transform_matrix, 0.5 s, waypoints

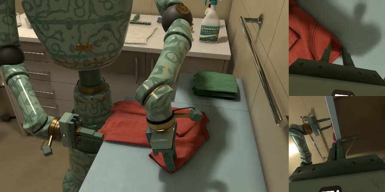R 429 22 3, 41 91 -8, -3 -7 -100, 3. L 577 211 22, 11 23 -97, 92 -40 1, 34. Base. Camera 1010 45 539, -81 17 -56, 20 98 0
right matrix: 0.911 -0.035 0.410 0.429 -0.412 -0.068 0.909 0.022 -0.004 -0.997 -0.076 0.003; gripper: 0.003
left matrix: 0.383 0.917 0.109 0.577 0.889 -0.398 0.226 0.211 0.250 0.010 -0.968 0.022; gripper: 0.034
base: 0.000 0.000 0.000

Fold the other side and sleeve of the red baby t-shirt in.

right gripper: 0.000
left matrix: 0.383 0.917 0.109 0.578 0.889 -0.398 0.226 0.212 0.250 0.011 -0.968 0.016
